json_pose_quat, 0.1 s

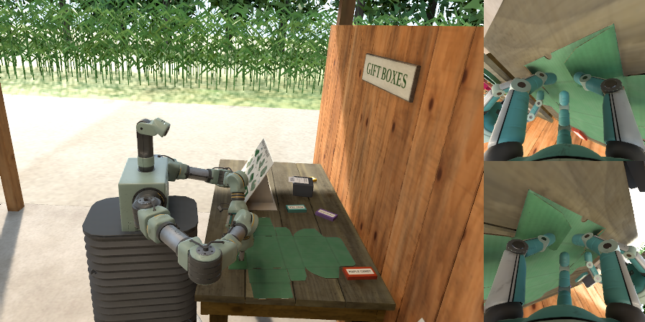R 394 -182 51, 4 52 -86, 6 85 52, 31, tips 0 -25 147, 19 11 146, -19 11 146. L 402 -77 51, -4 -51 -86, 6 86 -51, 31, tips 0 26 147, 20 -11 147, -19 -12 146. Base. Camera 168 -1367 904, 17 92 -36, 99 -16 5
{"right": {"position": [0.394, -0.182, 0.051], "rotation": [0.009, 0.035, 0.963, 0.268], "gripper": 0.031, "thumb": [0.000, -0.025, 0.147], "index": [0.019, 0.011, 0.146], "middle": [-0.019, 0.011, 0.146]}, "left": {"position": [0.402, -0.077, 0.051], "rotation": [0.011, -0.034, -0.963, 0.266], "gripper": 0.031, "thumb": [0.000, 0.026, 0.147], "index": [0.020, -0.011, 0.147], "middle": [-0.019, -0.012, 0.146]}, "base": [0.000, 0.000, 0.000]}

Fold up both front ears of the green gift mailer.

{"right": {"position": [0.392, -0.218, 0.086], "rotation": [0.010, 0.034, 0.958, 0.283], "gripper": 0.030, "thumb": [0.000, -0.022, 0.146], "index": [0.020, 0.012, 0.146], "middle": [-0.020, 0.012, 0.146]}, "left": {"position": [0.405, -0.040, 0.085], "rotation": [0.008, -0.035, -0.959, 0.281], "gripper": 0.030, "thumb": [0.000, 0.023, 0.146], "index": [0.019, -0.012, 0.147], "middle": [-0.020, -0.012, 0.147]}}
